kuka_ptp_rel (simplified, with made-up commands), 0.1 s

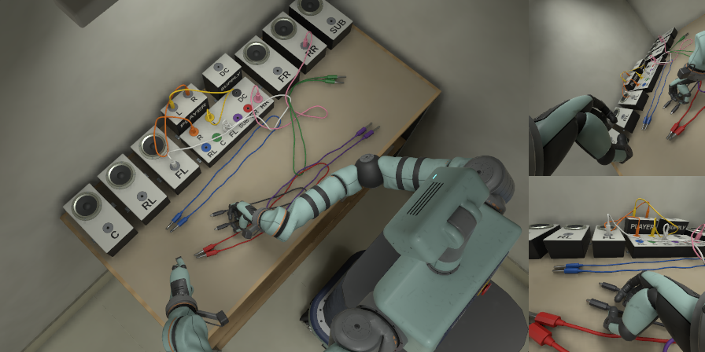R joints 68 -1 -60 77 33 -93 153, 535 193 16, 22 59 -77, 87 -48 -11, 3, tips 14 27 90, 15 50 91, 6 36 62. L joints 85 122 -77 119 138 -34 -19, 475 387 230, 23 -13 -97, -84 48 -26, 12, tips 14 -22 90, 14 -57 91, 5 -37 62. Torso joints 160. Base. Camera 216 390 1421, 23 -25 -94, -73 -68 0

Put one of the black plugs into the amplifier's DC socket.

R: PTP_REL {A1 0.02, A2 -0.05, A3 -0.03, A4 -0.11, A5 -0.04, A6 0.08, A7 0.00}
R: GRIP(3.1)
L: GRIP(12.6)
